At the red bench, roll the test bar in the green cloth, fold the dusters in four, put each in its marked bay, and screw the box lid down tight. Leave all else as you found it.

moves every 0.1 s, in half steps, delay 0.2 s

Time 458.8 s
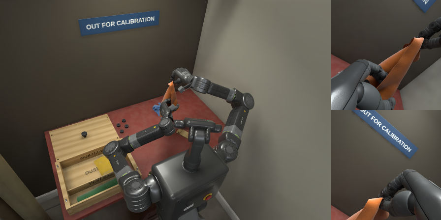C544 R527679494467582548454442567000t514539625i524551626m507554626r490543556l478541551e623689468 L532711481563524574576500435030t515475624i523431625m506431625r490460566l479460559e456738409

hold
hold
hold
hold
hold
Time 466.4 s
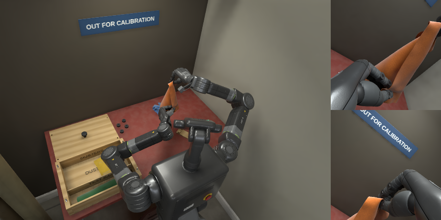C544 R527679494467582548454442567000t514539625i524551626m507554626r490543556l478541551e624689468 L531721481563524574576500435000t515460625i524450626m505451627r490460561l479460555e453743404

Ll500499498
R498498496498500501500 L495498498501500502500r500499498
R497498499497500499500 L488500498498500505500r500499499l500499499
R495500504 L484500498497502508500l500499499
R494500507498498496500 L481500497496504510500r500499499
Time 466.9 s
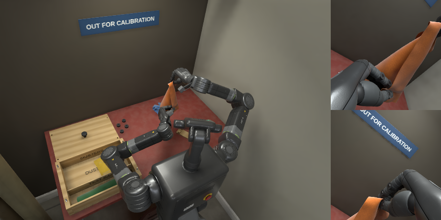C544 R527679494467582547454443568000t514539625i524551626m507554626r490543556l478541551e624689468 L530721481563525574576501435000t515460625i524450626m505451627r490459557l478459552e453743404

R494502507497498497500 L480500498494504511500r500499499
R496502506497498497500 L478500499494504511500r499499499
R497504508497498497500 L478498499495504513500
R495504509497498497500 L478500499494504516500e477472497
R495504509497498497500 L476500499494504516500r500499500e477468497
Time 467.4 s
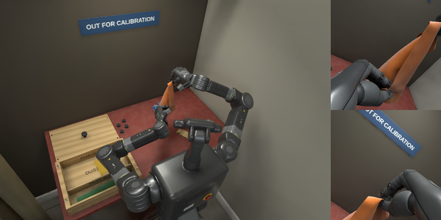C544 R526680496469584544451446568000t514539625i524551626m507554626r490543556l478541551e623689469 L525722481562534570574505432000t515459625i524450626m505451627r490458556l478458551e448740403

R495502509497498497500 L474500500493504514500
R495504509497496497500 L472498501491504515500
R494506511497496497500 L471498499492504516500
R496506510497498497500 L471498499492506516500
R496506510497498497500 L471498499493506518500
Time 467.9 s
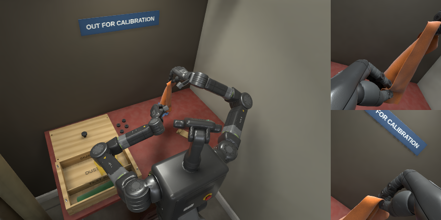C544 R525682499470586541448449569000t514539625i524551626m507554626r490543556l478541551e622690469 L519723482559547565570510429000t515459625i524450626m505451627r490457556l478458551e442733401

R494508511496498495500 L470496500493506518500
R494510511496498495500 L470496502491506519500
R494508511496496495500 L468496502491506519500
R494510511497496497500 L468496502491506519500e484462494
R494510511497498497500 L468496501491504519500e484462492
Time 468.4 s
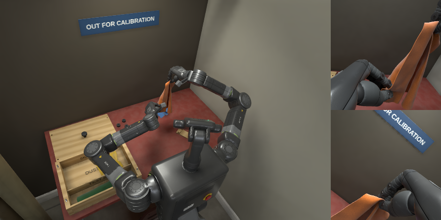C544 R524685503472589537445454570000t514539625i524551626m507554626r490543556l478541551e620691470 L511724482554561558564516425000t515459625i524450626m505451626r490457556l478458551e437726399

R494512511494498496500 L468494501491504519500
R494512511494496496500 L468494502491506521500
R492514512496496495500 L467494503490506522500
R491512510496498495500 L467494503490506522500
R491514510496498495500 L467492503489506520500
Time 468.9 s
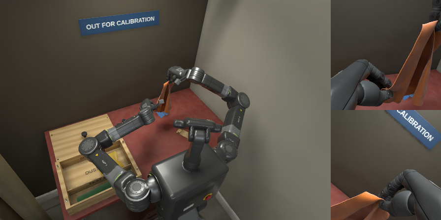C544 R522689507474591532441459570000t514539625i524551626m507554626r490543556l478541551e619692471 L502723483544574550557520420000t515459625i524450626m505451626r490457556l478458551e433717397

R493516509496496495500 L467492505491506519500
R493516509494496496500e498500501 L469492504491506521500
R491516510494498496500 L469492504490506522500
R491514510496498495500 L469490504490506522500
R490516508496496495500 L469490504491506521500e499468498
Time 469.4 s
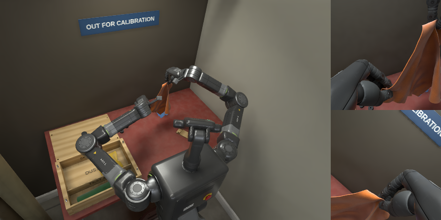C544 R521694510477594527438465570000t514539625i524551626m507553626r490543556l478541551e617693472 L494723485531586541549522415000t515459625i524449626m505451626r490457556l478458551e431710396

R490518508496496495500 L470492506491506521500
R490518508496498495500 L470490506491506519500
R490518508496498495500 L472490505491506519500
R490516506495496498500 L474492505491506519500
R490518506495496498500 L474490506491506519500
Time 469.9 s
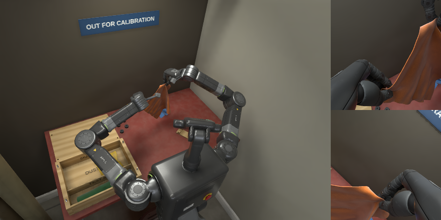C544 R518699513481596522435471570000t514539625i524551626m507553626r490543556l478541551e615693473 L486721487517593531540523411000t515459625i525449626m505451626r490457556l478458551e431702396

R490516506496498495500 L475490508491506519500
R489516505496498495500 L474490506491506519500
R489516505496498495500 L476490506493504518500
R489518505497498497500 L478490505493504518500
R491516504497498497500 L479490507493504518500
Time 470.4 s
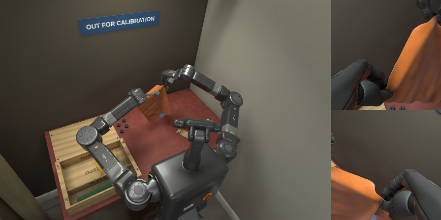C544 R516704515484597517432476569000t514539625i525551626m507553626r490543556l478541551e611694474 L479719489502597522531521407000t516459625i525449626m505451626r490457556l478458551e433697397

R491516504497496497500 L479490507492506516500
R490516502497496497500 L481490506494506516500
R490514502497498497500 L481492506494504516500
R490514502497498497500 L481492506494504516500
R490514502497498497500 L483492505495504513500
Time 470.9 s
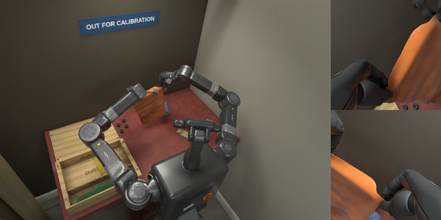C544 R513710517486598513429481568000t514539625i525552626m507553626r490543556l478541551e608696475 L473717491488598516524518405000t516459625i525449626m505451626r490457556l478458551e436693399

R490512502497498497500 L484492504495504513500
R492510501498498496500 L486492504495502513500
R492510501498498496500 L486492504494502511500
R492510501 L486492504496504510500e511484506
R494508500497500499500 L490494502498504510500
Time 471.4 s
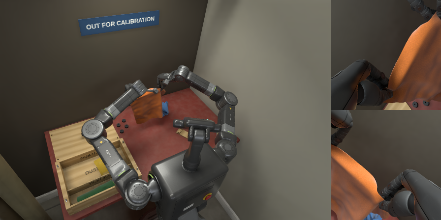C544 R511714518489599510428485567000t514539625i525552626m507553626r490543556l478541551e605697476 L469716493477597511519516403000t516459625i525449626m505451626r490457556l478458551e439690401

hold
L497498497
L497498497500500500500
hold
L498498496
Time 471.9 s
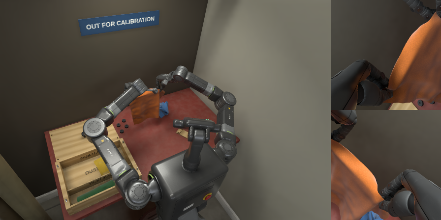C544 R510715518489599509427486567000t514539625i525552626m507553626r490543556l478541551e604698476 L467715494472596510516514402000t516459625i525449626m505451626r490457556l478458551e440688402

hold
hold
hold
hold
hold
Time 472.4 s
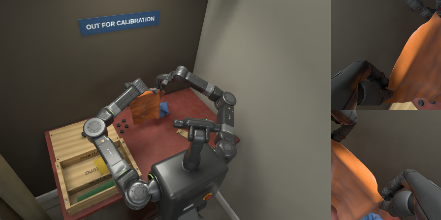C544 R510715518489599509427486567000t514539625i525552626m507553626r490543556l478541551e604698476 L467715495472596509516514402000t516459625i525449626m505451626r490457556l478458551e440688402

hold
hold
hold
hold
hold
